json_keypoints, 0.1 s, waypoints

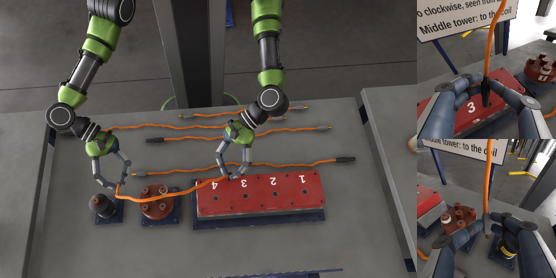R 512 -240 182, 84 29 -46, 41 -89 21, 11, tips 0 -14 143, 12 14 145, -12 14 145. L 509 84 190, 84 -31 -44, -43 -88 -21, 10, tips 0 13 143, 12 -13 145, -12 -14 145. Base. Camera 780 28 1040, -41 0 -91, 6 100 -3
{"right": {"points": [411.0, -274.1, 237.2, 505.8, -226.1, 179.2, 518.5, -253.5, 185.6], "thumb": [0.0, -14.1, 142.9], "index": [11.5, 14.1, 145.4], "middle": [-11.5, 13.7, 145.1]}, "left": {"points": [407.9, 120.2, 242.8, 502.8, 70.4, 186.8, 515.6, 96.7, 193.0], "thumb": [0.0, 13.1, 142.7], "index": [11.5, -13.5, 145.0], "middle": [-11.5, -14.3, 145.3]}, "base": [0.0, 0.0, 0.000]}

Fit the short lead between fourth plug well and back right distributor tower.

{"right": {"points": [433.9, -228.4, 212.3, 544.5, -190.7, 183.1, 549.8, -209.8, 185.5], "thumb": [0.0, 8.9, 130.9], "index": [11.5, -6.9, 136.1], "middle": [-11.5, -5.5, 136.6]}, "left": {"points": [424.9, 82.7, 217.9, 535.6, 43.8, 190.7, 541.1, 62.9, 193.2], "thumb": [0.0, -8.9, 131.1], "index": [11.5, 5.4, 136.7], "middle": [-11.5, 7.4, 135.4]}, "base": [0.5, -0.5, 0.001]}
